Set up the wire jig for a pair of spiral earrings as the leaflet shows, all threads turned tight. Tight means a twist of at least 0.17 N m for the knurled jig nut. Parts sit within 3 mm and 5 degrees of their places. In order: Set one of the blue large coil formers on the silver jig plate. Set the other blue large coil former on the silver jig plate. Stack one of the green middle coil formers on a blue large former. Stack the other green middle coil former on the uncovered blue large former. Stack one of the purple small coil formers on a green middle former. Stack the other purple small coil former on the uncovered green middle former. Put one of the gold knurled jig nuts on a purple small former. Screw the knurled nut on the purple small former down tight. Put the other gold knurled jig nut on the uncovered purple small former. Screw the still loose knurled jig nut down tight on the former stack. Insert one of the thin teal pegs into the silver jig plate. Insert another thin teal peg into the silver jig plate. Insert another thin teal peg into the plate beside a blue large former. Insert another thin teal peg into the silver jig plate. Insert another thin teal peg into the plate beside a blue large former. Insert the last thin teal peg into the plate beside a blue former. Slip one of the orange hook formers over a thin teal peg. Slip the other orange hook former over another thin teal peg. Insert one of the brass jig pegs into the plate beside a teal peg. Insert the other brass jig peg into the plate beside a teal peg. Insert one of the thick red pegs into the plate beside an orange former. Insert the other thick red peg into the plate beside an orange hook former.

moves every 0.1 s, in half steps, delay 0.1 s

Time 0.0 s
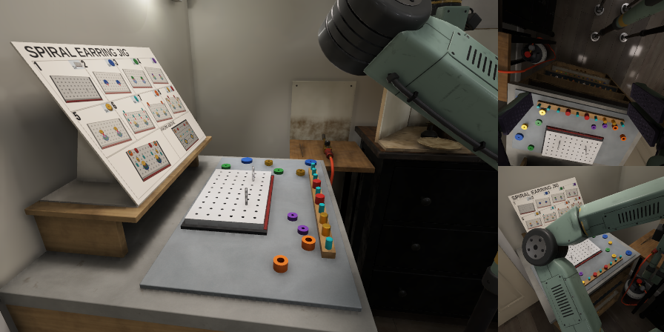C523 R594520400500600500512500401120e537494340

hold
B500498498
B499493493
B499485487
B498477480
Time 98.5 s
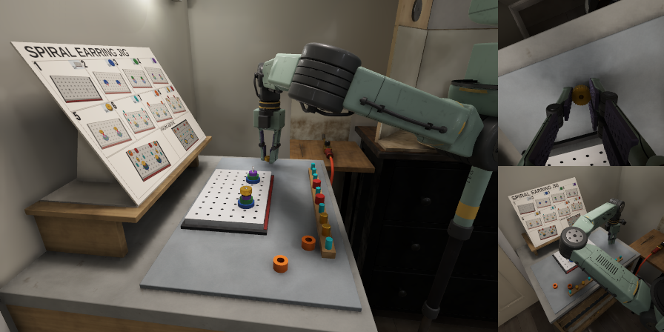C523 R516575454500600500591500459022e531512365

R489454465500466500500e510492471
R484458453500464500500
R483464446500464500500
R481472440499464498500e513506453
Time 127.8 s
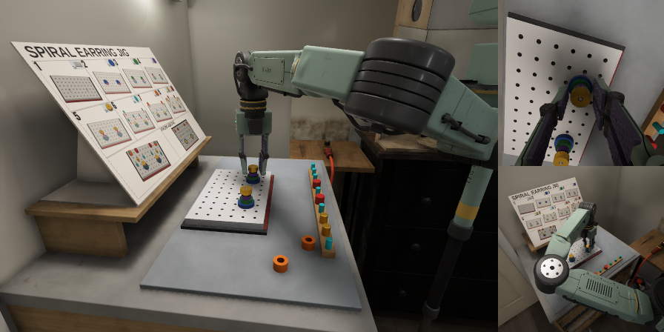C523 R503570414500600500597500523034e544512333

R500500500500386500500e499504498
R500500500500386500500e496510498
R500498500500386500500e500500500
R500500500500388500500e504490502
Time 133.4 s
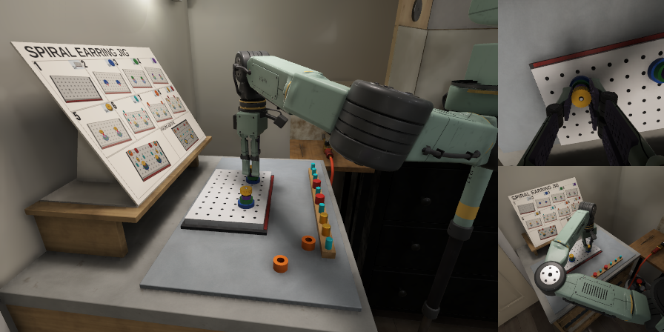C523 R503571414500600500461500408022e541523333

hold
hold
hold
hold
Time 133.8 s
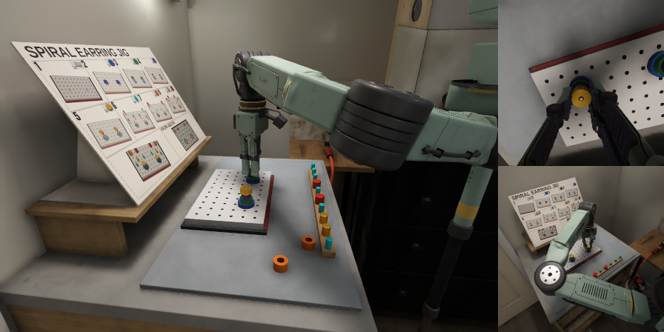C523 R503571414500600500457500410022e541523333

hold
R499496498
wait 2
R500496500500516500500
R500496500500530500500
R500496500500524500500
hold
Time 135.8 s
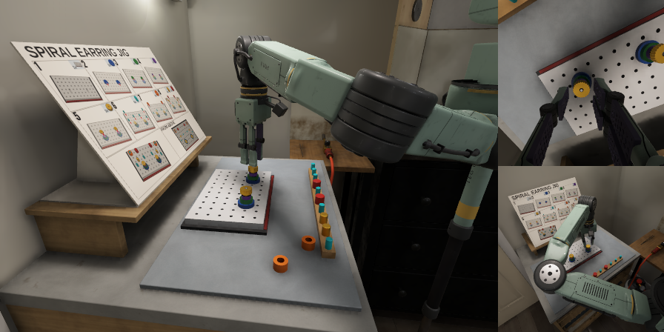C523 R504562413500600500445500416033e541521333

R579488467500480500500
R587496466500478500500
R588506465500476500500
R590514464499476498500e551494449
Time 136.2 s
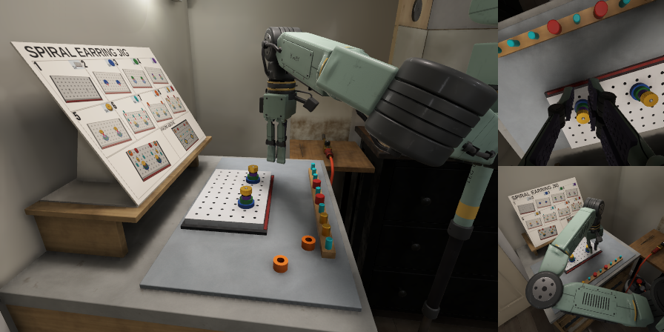C523 R523560405499600500460500408019e552518321

R584520466500476497500e553496451
R575526471500476497500
R559534477500478497500
R541536484500478497500
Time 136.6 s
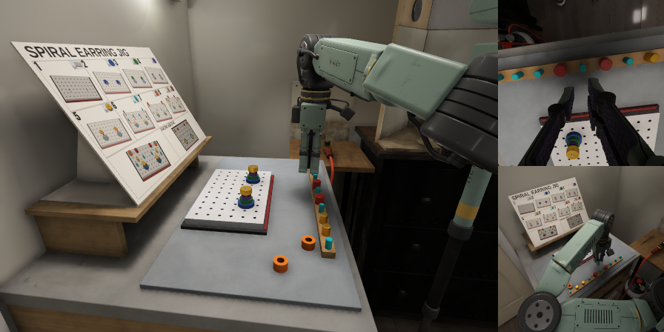C523 R539565399499600500476500403019e561518312

R524534491500482497500
R512526495500488500500
R504514499
hold
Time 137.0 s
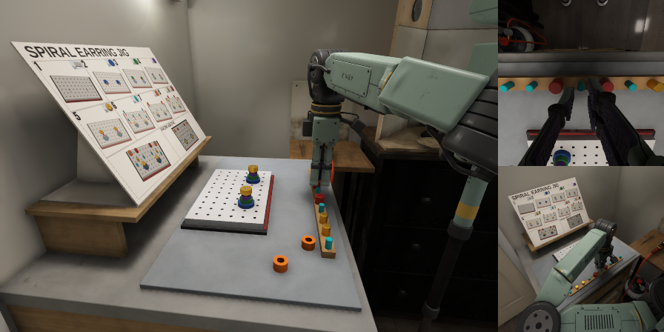C523 R543571398500600500486500401019e564519310

hold
hold
hold
R500502500
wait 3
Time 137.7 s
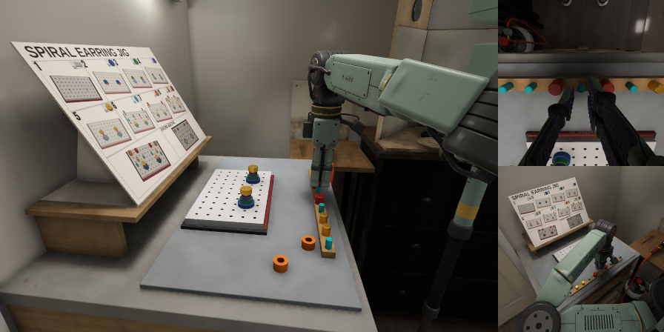C523 R543571398500600500486500401019e564519310

R498522501
R498540501
R500538500
R500520500
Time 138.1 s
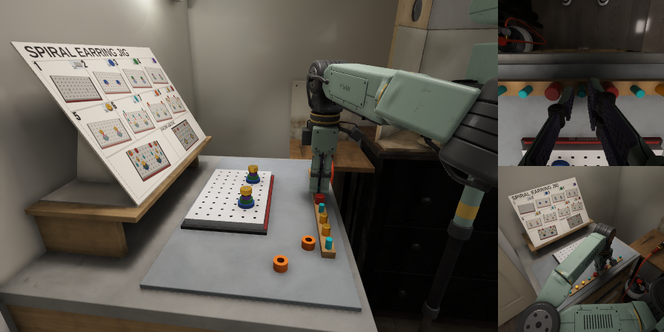C523 R542576398500600500486500401019e563521310

R500508500
hold
hold
R500500500500500500481
hold
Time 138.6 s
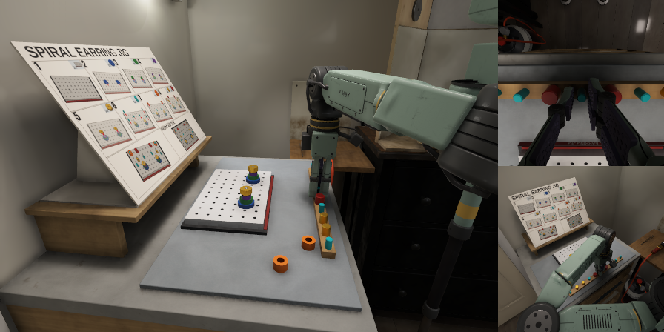C523 R542578398500600500486500401019e563523310

hold
hold
hold
hold
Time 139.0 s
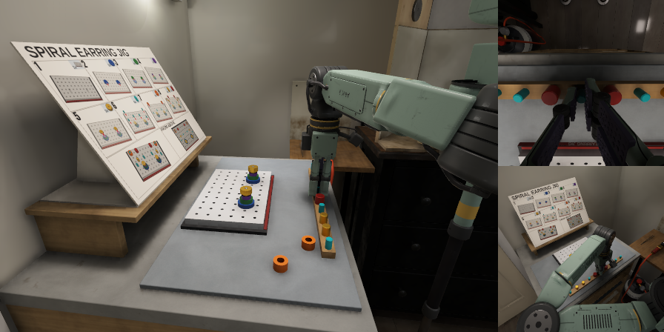C523 R542578398500600500486500401010e563523310

hold
hold
hold
hold
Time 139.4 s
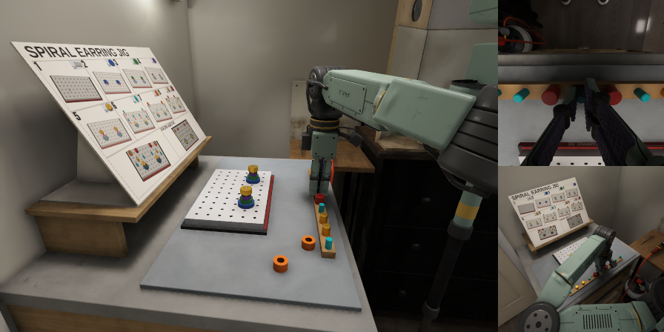C523 R542578398500600500485500401009e563523310

R500476500
R496452498
R474442491
R448444481
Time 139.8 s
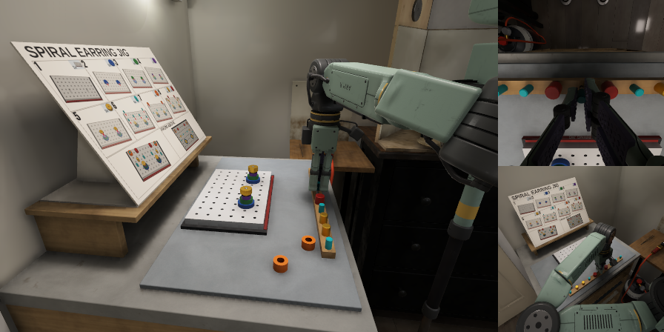C523 R542573398500600500485500401009e563521310

R424452475
R413464471
R408476468
R404482466e486496512
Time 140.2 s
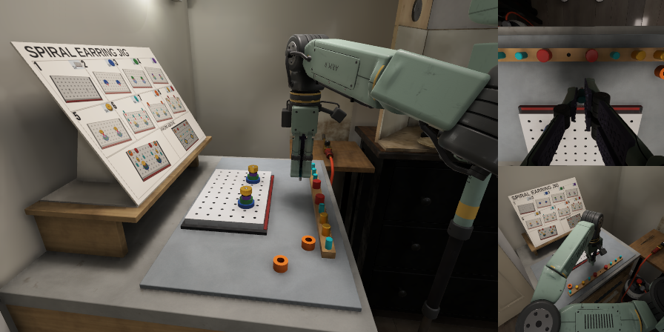C523 R528563393501600501485501401009e563519311

R404486466
R404490466
R402494467
R401498469
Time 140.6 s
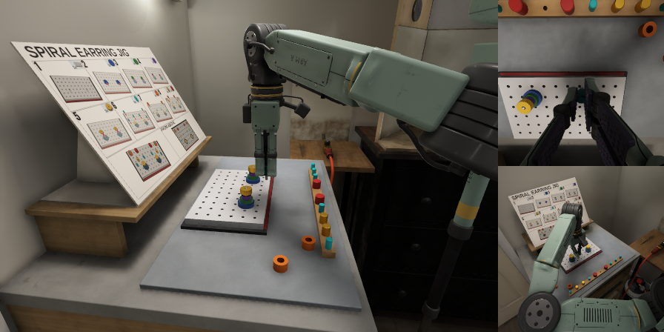C523 R505559385501600501485501401009e557519316

R402504467
R405510468
R408520468
R416530471
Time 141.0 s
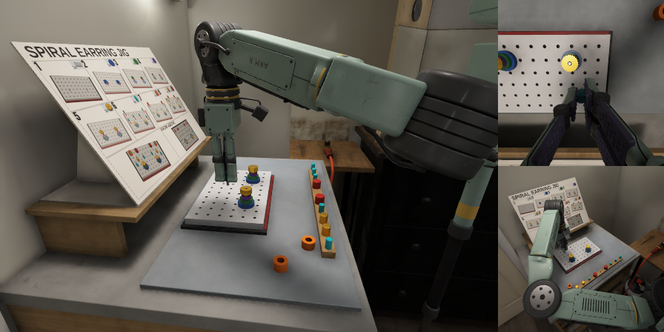C523 R484560378501600501485501401009e550521322

R436540480
R461546488
R482540494
R496532498
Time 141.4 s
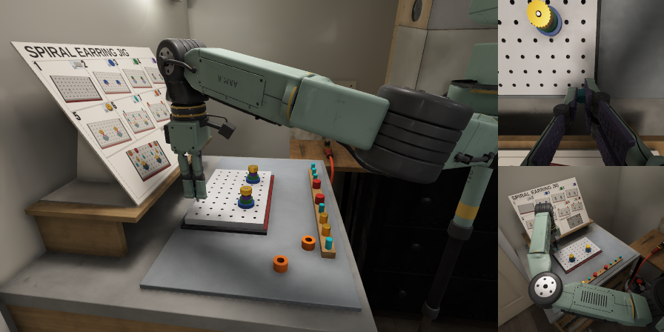C523 R472569374500600500486500401009e546525325

R500518500
hold
hold
hold
R503500500504500507500
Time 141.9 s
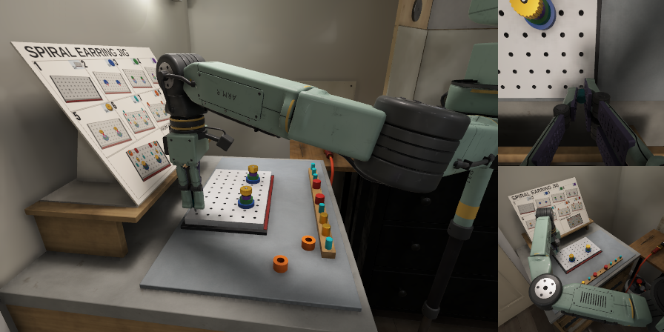C523 R472572374500600500486500401009e546526325

R504500499507500515500
R503500497506500510500
hold
R498500501
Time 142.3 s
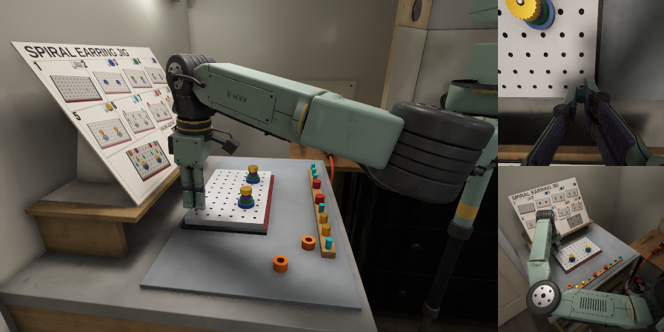C523 R473572374493600504485503401009e549528320

hold
hold
R500504500
R500508500
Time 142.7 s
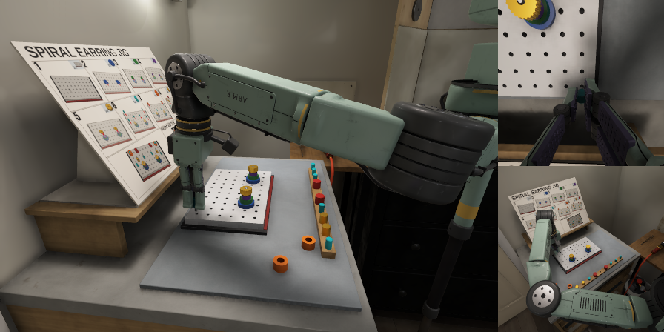C523 R472572374493600504485503401009e549528321

R500510500
R500510500
R500512500
R500512500
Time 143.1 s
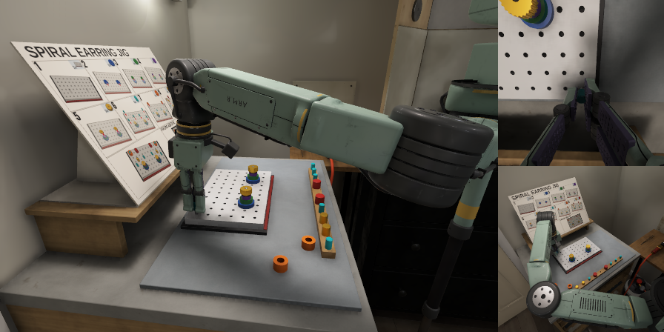C523 R472574374493600504485502401009e549529320

R500512500
R500510500
hold
hold
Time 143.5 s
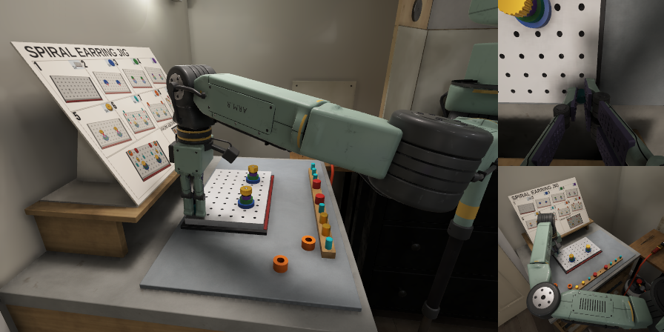C523 R472576374493600504485503401009e549530320

hold
R500500500500500500512
hold
hold
hold
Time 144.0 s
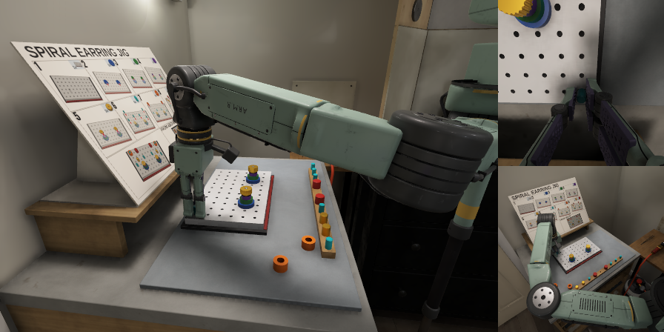C523 R472576374493600504485503401016e549530320

hold
hold
R500494500
R500480500499500496500
R500470500495500491500
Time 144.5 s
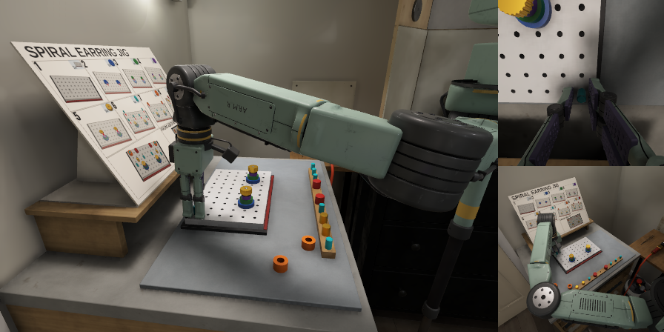C523 R472576374493600503485502401021e549530320

R500472500494500490500
R502476499496500493500
R502478499
R513476494499500498505
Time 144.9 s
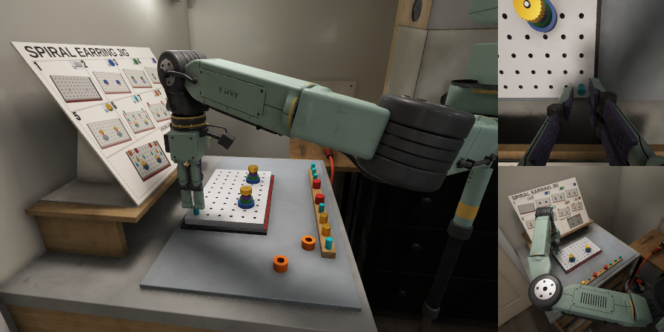C523 R473569374500600501486501401021e547525324

R537478485
R562484474
R579488467
R590492464e575478440
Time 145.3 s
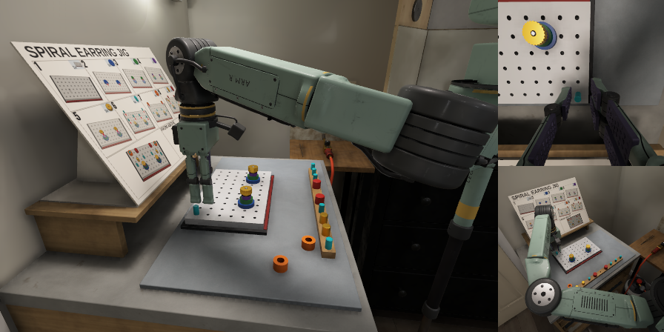C523 R480566371500600500486500401026e552523319

R594496463e586464444
R597498460
R594500463
R596504461
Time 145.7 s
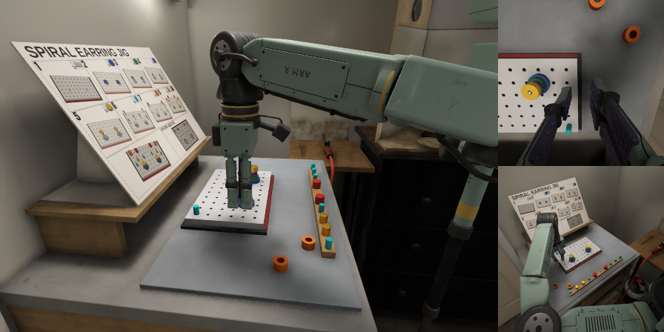C523 R502564362500600500486500401026e573519304

R596506461
R594508463
R588510465
R579516467
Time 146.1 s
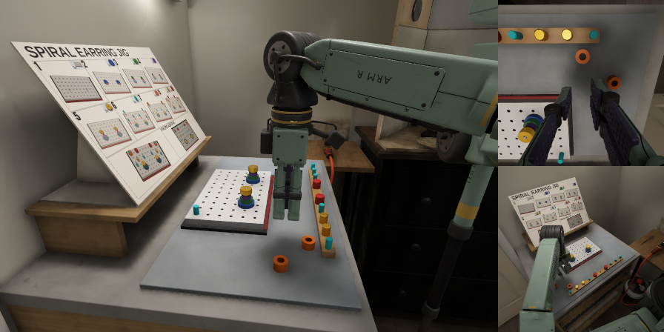C523 R522566354500600500486500401026e592522296

R566518473
R547520481
R529522488
R515516496
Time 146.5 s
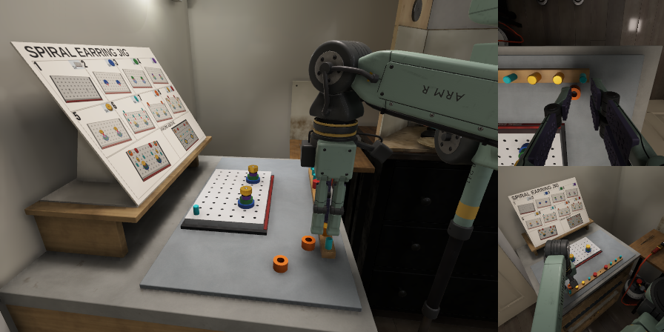C523 R534570348500600500486500401026e604526293

R504508499
R500502500500498500500
R500500500
R500500500500500500500
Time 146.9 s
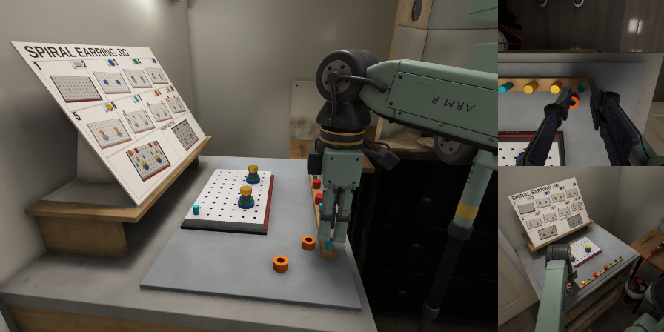C523 R535571348500600500486500401026e605527292

R500512500e503498500
R500532500
R500538500
R500528500
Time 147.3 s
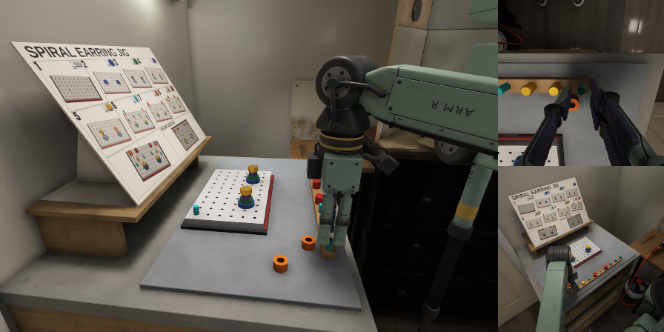C523 R536574348500600500486500401026e605527292

R500514500
hold
hold
R500498500500500500474
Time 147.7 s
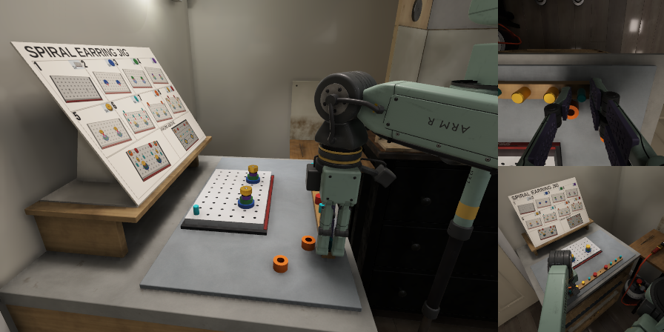C523 R535578348500600500486500401026e605530292

hold
R500500500
hold
hold
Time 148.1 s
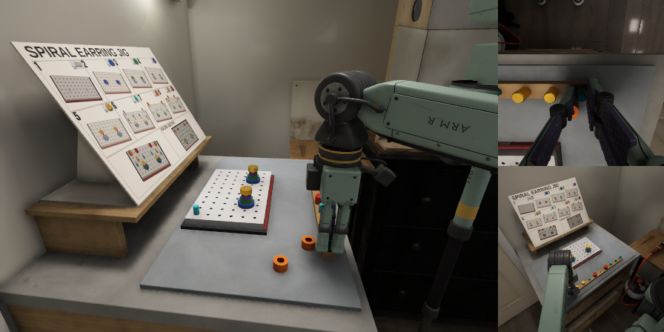C523 R536578348500600500486500401012e605529292

hold
hold
hold
hold
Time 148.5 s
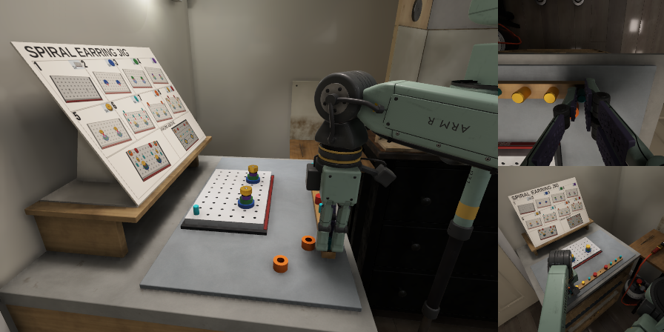C523 R536578348500600500486500401009e605530292

hold
R500476500
R494456502
R467456517
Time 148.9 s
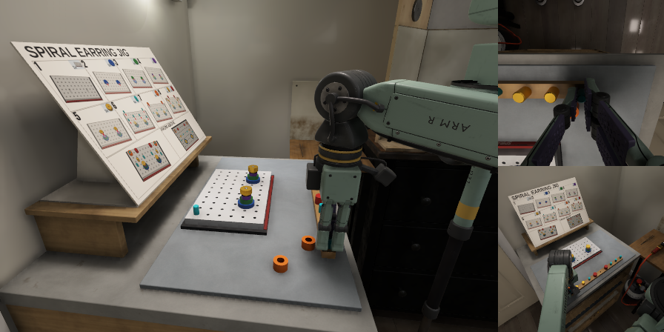C523 R536576348500600500486500401009e605529292

R436470533
R415484542
R411490546
R411496546
